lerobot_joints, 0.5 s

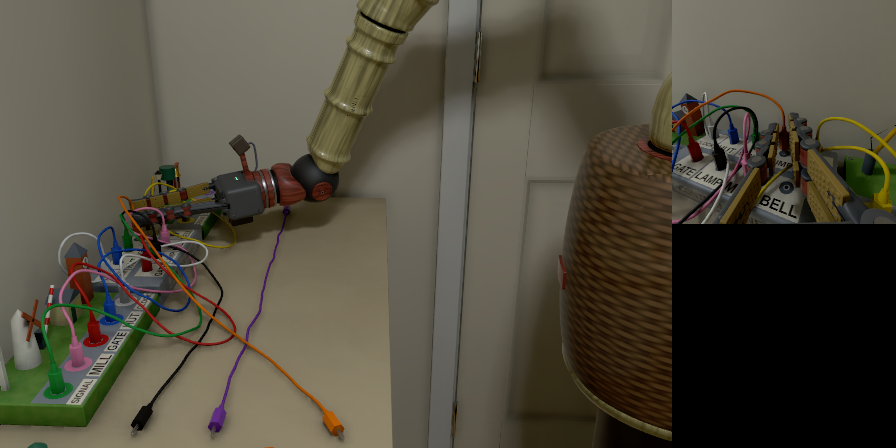R joints 13 43 64 49 132 66 18, 827 10 73, 86 50 -11, 50 -87 0, 13. Torso joints 247. Base. Camera 342 902 433, 19 -91 -36, -98 -20 -1
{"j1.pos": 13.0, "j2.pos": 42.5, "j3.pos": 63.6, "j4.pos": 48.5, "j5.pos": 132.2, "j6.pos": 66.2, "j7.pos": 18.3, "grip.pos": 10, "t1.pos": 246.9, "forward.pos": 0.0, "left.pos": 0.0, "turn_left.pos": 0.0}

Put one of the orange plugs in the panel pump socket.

{"j1.pos": 13.0, "j2.pos": 44.2, "j3.pos": 63.5, "j4.pos": 47.8, "j5.pos": 132.4, "j6.pos": 66.4, "j7.pos": 17.8, "grip.pos": 0, "t1.pos": 246.7, "forward.pos": 0.2, "left.pos": 0.0, "turn_left.pos": 0.0}
